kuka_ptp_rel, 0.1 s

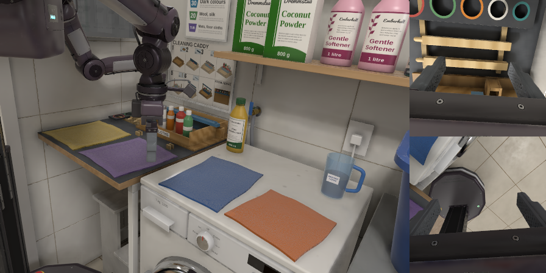R joints 95 56 -111 120 -74 -6 153, 384 -222 1044, 0 0 -100, 0 -100 0, 110. L joints 14 26 29 74 24 -100 71, 407 614 979, -12 15 -98, 77 63 0, 90. Torso joints 901. Base. Camera 367 -879 1321, 21 91 -35, 98 -19 8

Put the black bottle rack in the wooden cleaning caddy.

R: PTP_REL {A1 -0.01, A2 -0.03, A3 0.00, A4 -0.06, A5 0.01, A6 0.02, A7 -0.03}
L: PTP_REL {A1 -1.12, A2 0.18, A3 1.72, A4 -0.69, A5 -0.20, A6 1.22, A7 -1.11}
L: GRIP(93.4)
